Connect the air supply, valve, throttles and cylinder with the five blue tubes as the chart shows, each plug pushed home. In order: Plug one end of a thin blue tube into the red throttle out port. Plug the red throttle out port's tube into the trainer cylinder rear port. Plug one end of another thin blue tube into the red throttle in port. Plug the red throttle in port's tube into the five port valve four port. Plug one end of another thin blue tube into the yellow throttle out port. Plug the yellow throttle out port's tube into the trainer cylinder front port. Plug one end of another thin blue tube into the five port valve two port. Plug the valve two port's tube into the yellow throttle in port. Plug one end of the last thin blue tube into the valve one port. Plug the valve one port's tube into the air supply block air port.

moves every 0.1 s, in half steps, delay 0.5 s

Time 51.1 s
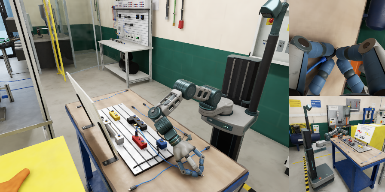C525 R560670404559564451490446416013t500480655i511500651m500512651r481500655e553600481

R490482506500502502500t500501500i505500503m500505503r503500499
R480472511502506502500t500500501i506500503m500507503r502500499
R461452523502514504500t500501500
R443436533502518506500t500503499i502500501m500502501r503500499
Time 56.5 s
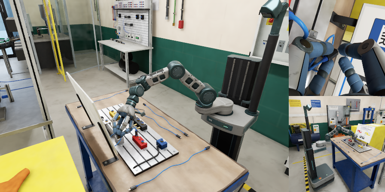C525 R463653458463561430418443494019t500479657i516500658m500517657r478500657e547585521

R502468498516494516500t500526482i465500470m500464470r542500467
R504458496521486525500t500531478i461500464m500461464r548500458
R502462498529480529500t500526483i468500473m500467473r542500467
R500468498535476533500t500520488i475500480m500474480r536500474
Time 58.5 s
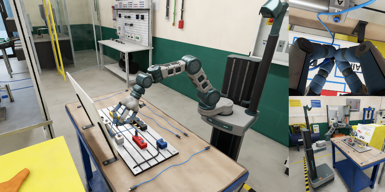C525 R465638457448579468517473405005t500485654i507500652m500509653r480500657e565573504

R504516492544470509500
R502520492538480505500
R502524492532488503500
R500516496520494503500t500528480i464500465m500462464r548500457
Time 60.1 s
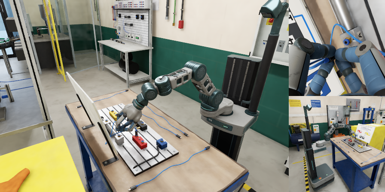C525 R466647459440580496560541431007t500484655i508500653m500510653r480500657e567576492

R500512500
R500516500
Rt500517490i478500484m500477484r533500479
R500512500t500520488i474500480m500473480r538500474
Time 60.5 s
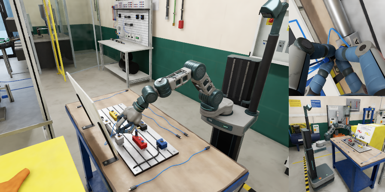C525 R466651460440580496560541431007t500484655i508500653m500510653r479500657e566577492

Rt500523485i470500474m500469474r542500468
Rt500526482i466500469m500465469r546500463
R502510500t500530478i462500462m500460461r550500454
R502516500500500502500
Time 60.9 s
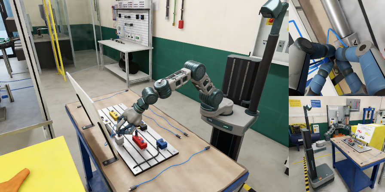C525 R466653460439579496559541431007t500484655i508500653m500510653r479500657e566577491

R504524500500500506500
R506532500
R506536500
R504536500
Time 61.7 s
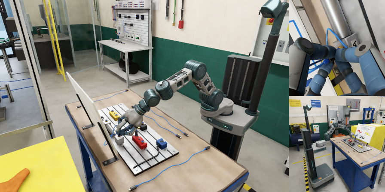C525 R466654460435576495557544430004t500486653i506500652m500509653r479500657e567577491

R500506500502500496500t500519488i473500477m500471476r541500469
R500500500t500502499i498500496m500495495r517500490
R500500500t500489504i517500505m500515504r497500499
Rt500487505i519500506m500516505r494500500
Rt500487505i516500505m500514504
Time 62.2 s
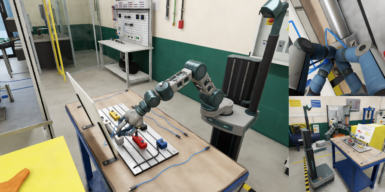C525 R466654460436576495557544430004t500486653i506500652m500509653r479500657e567577491

Ri510500502r495500500
Rt500499500i504500501r499500500
Rt500502499
hold
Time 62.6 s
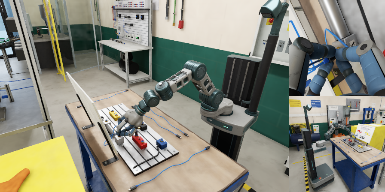C525 R466655460437577496558543431015t500481655i513500654m500515654r477500657e567577491

R504494500t500498499i503500500m500503500r498500500
R516480500500502498500
R530462499500504498500t500498500m500503500
R540442495496510498500
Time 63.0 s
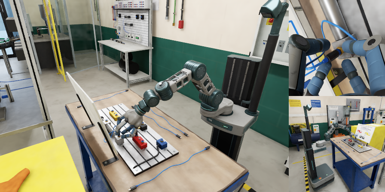C525 R466654460437577496558543431035t500472658i526500657m500526657r473500657e567577491

R544432493490518496500i501500500
R540430489480528495500
R533432481472538497500
R527438467464544497500
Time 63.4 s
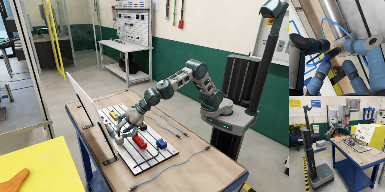C525 R470649460437578497556543429039t500471657i529500658m500529657r471500657e570574492

R523446447458546499500
R526460417456542499500
R529472391456536499500
R529486375460526499500
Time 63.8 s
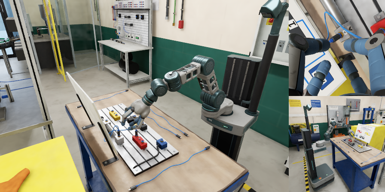C525 R479634456438579498539528412040t500471657i529500658m500529657r471500657e579569492

R527500373462518499500
R525516373464516497500
R525532379466516493500
R527554385468518491500
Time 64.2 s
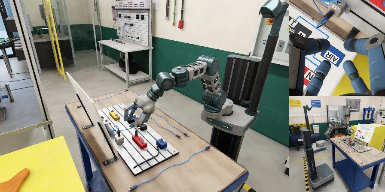C525 R485626437438578490511497401040t500471657i529500658m500529657r471500657e582570485

R525570401472520489500
R520578421478518487500
R515574444482516488500
R511564464486514490500
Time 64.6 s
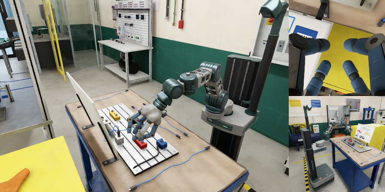C525 R490629413439576480500474403040t500471657i529500658m500529657r471500657e582577473

R509546478492510494500
R504522490
hold
R500500502
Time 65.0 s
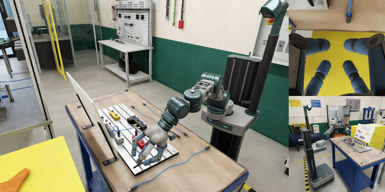C525 R495647394443578475481458411040t500471657i529500658m500529657r471500657e581587463

hold
R492506496498500502500
R478518489494498510500
R466534485492496518500
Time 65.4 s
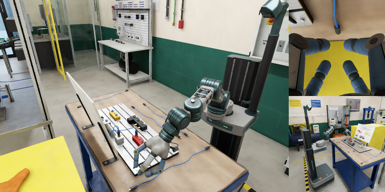C525 R496651392443579475478457413040t500471657i529500658m500529657r471500657e580590460

R464542483489496524500
R470544485489496522500
R476544487492498516500
R482542490
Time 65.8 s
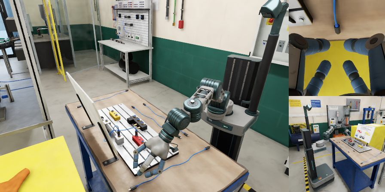C525 R494653391441576474480454413040t500471657i529500658m500529657r471500657e579591460

R488538492
R492530496t500501500i498500500m500499500r502500500
R498522500t500504499i493500498m500494498r507500498
R502514500t500505500i495500500m500496500r504500500
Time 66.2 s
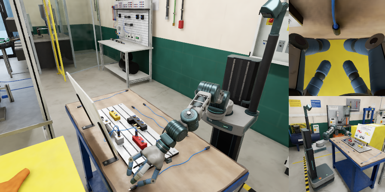C525 R486663387431565467489446416040t500471657i529500658m500529657r471500657e577596458

R504512500t500499500i499500500m500500501r501500500
R504512500t500502499i495500498m500495498r505500498
R504514502t500506497i489500495m500488495r512500495
R504514502t500508497i486500494m500484493r516500493
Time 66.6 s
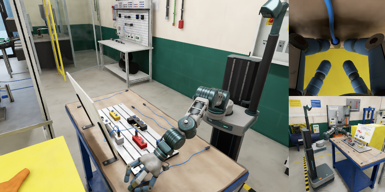C525 R485668387431565467489446417037t500472657i527500657m500528657r473500657e575601457

Rr512500495
R502510498t500504499i490500496m500494498r506500498
Rm500499500r501500500
hold
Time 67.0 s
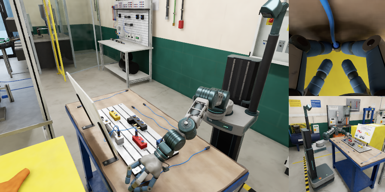C525 R485670387431564467489446417025t500479655i521500655m500522655r479500655e575601457

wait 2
R502504498
R502496498500500500500
R502482502
R502462508498500502500t500503499i493500497m500501501r499500501
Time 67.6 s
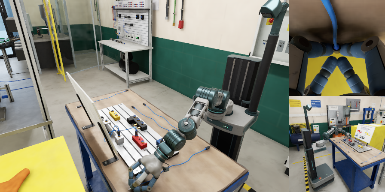C525 R485670387431564467489446417014t500480655i519500655m500513652r489500652e575601457

R502434516t500501500i498500499m500506503r494500503
R503412526496502502500t500499500i499500500m500507503r493500503
R505394538496502504500t500501500i498500499m500505502r495500502
R509386554496502504500
R510390572496504504500t500503499i496500498m500499499r501500499
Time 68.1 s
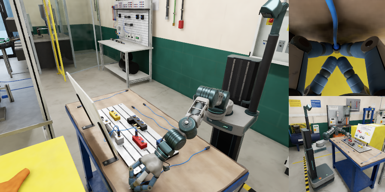C525 R486666388431564467490445417015t500479655i519500655m500513652r488500652e576598458

R512404590498506502500t500504498i494500497m500497498r503500498e542426569
R513428610502506500500t500505498i493500497m500496498r504500498
R517454622504508496500t500505498i492500497m500495498r505500498
R517486630506510494500t500506497i491499496m500495498r505500498
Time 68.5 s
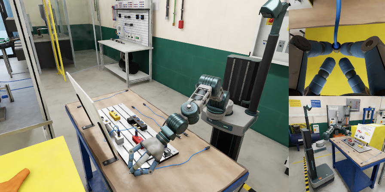C525 R487642397428560465490442419022t500478656i520500656m500519654r483500654e581583467

R517514630508508492500i491499496
R515548616510504490500t500508497i490499496m500496499r504500499
R511576600508502488500i490499495m500497499
R506590568506498488500t500506498i492499497m500499500r501500500
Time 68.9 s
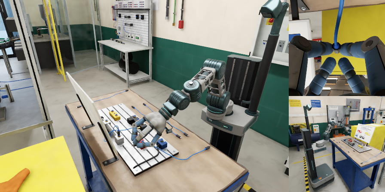C525 R490628418427560468487442419018t500479655i519500655m500515653r486500652e590568483

R503588542502496490500t500502499i497499499m500505502r495500502
R503574520500496492500t500502500i499499500m500506503r494500503
R502554510500496494500i498499499
R500528504500498496500i498499499
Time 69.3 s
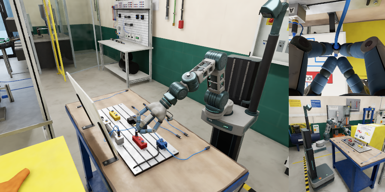C525 R493637443429566475481448417014t500479655i519500655m500512652r489500652e593564495

Rt500504498i496499498m500500501r500500501
Ri495499499m500499500r501500500
Ri495499499
R502500500t500502499i496499499r499500500
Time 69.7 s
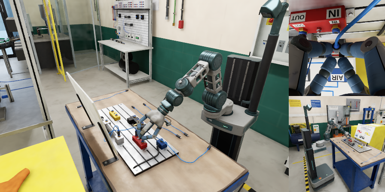C525 R494653449434570473481450416019t500479656i520500656m500517654r485500654e587565496

R504502500t500501500i497499499m500502501r498500501
R506504500500500502500i498499499
R504506502498500506500i498499499
R502510502498500508500i498499498
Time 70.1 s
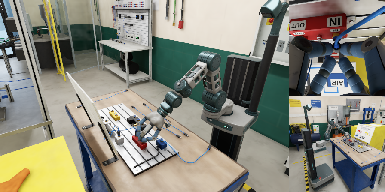C525 R494654449435571473480450416019t500480656i520500657m500517655r484500655e586565496

R502512502496500510500i497499499
R502514500496500510500
R502518500496500510500i499499500m500501500r499500500
R502518500496500508500t500501500i499499500
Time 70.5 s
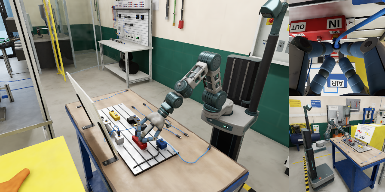C525 R495655449433569473482449416021t500479656i521500657m500518656r483500656e587565496

R502512500498500504500i499499499
Ri499499499m500501500r499500500
Ri499499499
Ri499499500
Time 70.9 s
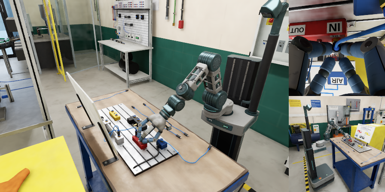C525 R495657449428562470486445418021t500480656i520500657m500519656r482500656e586566494

R502506500498502498500t500503499i494499498m500496498r504500498
R502496500490508494500t500514492i477499487m500479488r521500488
R502482498480514489500t500526483i460499471m500463473r537500472
R502466498468520487500t500533476i453499459m500459464r540500463
R502456498460526483500t500528481i457499465m500469473r532500472
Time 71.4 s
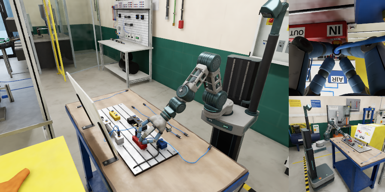C525 R495657449427561470487444418021t500480656i520500656m500520656r481500656e586566494

R502452502457532479500t500531478i455499459m500466469r535500468
R504452502453534477500i455499459
R506454504453534475500i455499459
R506460506453534473500
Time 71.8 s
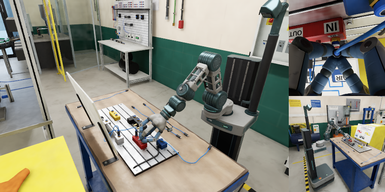C525 R495653449428561468473432432007t500482654i517500655m500509650r491500651e588565496

R506466508453534471500
R508470510455536471500
R508474510457536469500
R510480510459536467500
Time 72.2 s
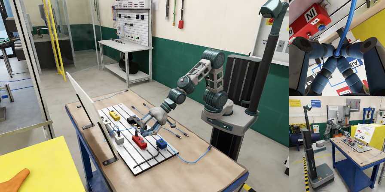C525 R496644449430562465449422463007t500482654i517500655m500509650r491500651e594562500

R512486512461536465500
R512490514461536465500
R512496512463538463500
R510502512465538463500
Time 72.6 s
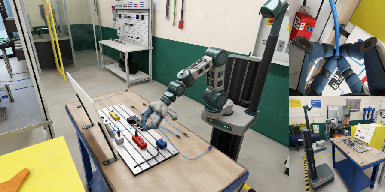C525 R498637451435565461428430505007t500482654i517500655m500509650r491500651e598561504

R508506512467540461500
R506510512467540461500
R504516510469540461500
R502520508471542461500
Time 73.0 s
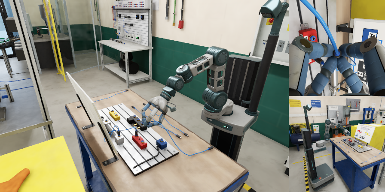C525 R501635454441570459420458543007t500482654i517500655m500509650r491500651e600561506

R500524508471542459500
R498528506473542459500
R496530506475540463500
R498530504479536465500
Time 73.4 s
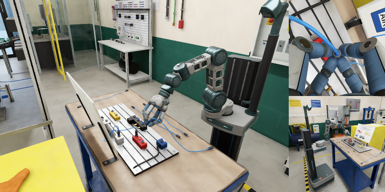C525 R503638456450575458430494571007t500482654i517500655m500509650r491500651e597561507

R498528504483530472500
R496524502489524478500
R498512500494512488500
Rt500526482i459500466m500471475r530500474
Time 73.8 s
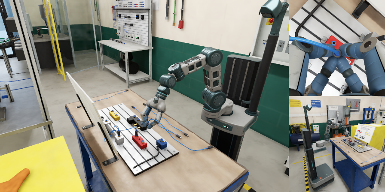C525 R503643457459580456458526587007t500482654i517500655m500509650r491500651e591562507

Rt500522487i465500474m500477483r525500482
R500500500500500500500t500521487i466500475m500478483r524500482
R498502498
R488506484500500502500
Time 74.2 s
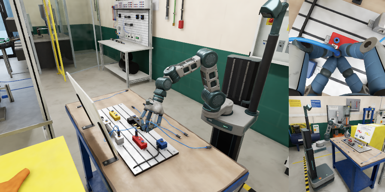C525 R502648458465583455479540589007t500482654i517500655m500509650r491500651e586564507

R477512469
R475516465500500502500
R479518473
R488520486502500502500
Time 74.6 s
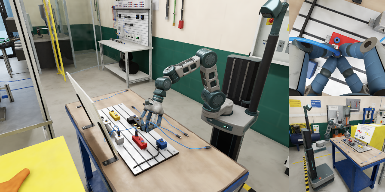C525 R502648458465583455479540589008t500482654i518500655m500509650r491500651e585564507

R496520496
R500518502500500502500
R500514502
R500512500
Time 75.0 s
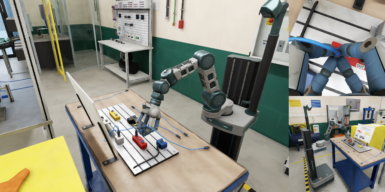C525 R497652451464582455479539589008t500482654i518500655m500509650r491500651e580566503

R500512500
R500512500
R500516500t500525484i461500469m500473478r528500477
R500516500t500528481i457500464m500469473r532500472
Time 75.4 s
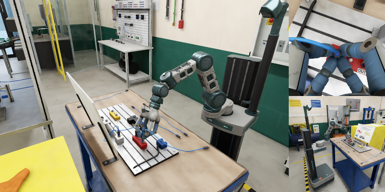C525 R497656451464582456478539590008t500482654i518500655m500509650r491500651e578567502

Rt500531478i454500458m500466468r535500467
Ri454500459m500466469
hold
R500512500r535500468
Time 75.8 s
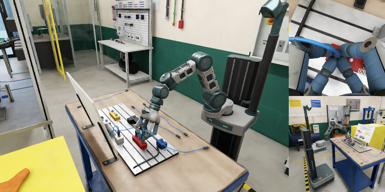C525 R497657451463582455478539589008t500482654i518500655m500509650r491500651e578568502

R500518500
R502526500
R502532502
R502538502
R502538502
hold
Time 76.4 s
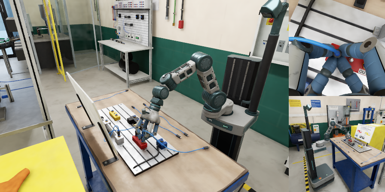C525 R497657451463581455478539589007t500482654i517500655m500508650r491500651e577568502

hold
R500534500508502492500
R500538498512502490500
R500538498510502490500
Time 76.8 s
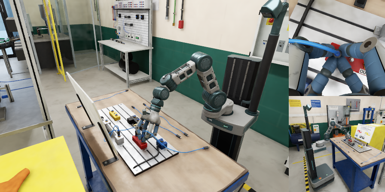C525 R497659451462581455477540589007t500482654i517500655m500508650r491500651e577568502

hold
R502538500504500494500
hold
hold
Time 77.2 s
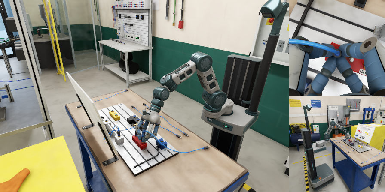C525 R497659451462582457478538590007t500482654i517500655m500508649r491500651e577568501

R500528500
R500520500t500530479i455500460m500468471r534500469
R500510500t500522487i464500473m500477483r525500481
R500502500t500505497i487500492m500499499r503500498
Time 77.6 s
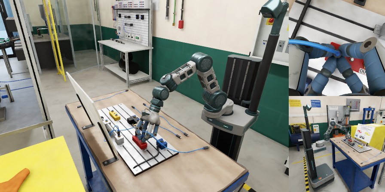C525 R497659451463583458478536591007t500482654i517500655m500508649r492500650e577568501

R500500500t500493503i506500501m500516507r485500506
Rt500491503i509500502m500518507r483500506
Rt500491503i510500502m500516507
Ri507500502
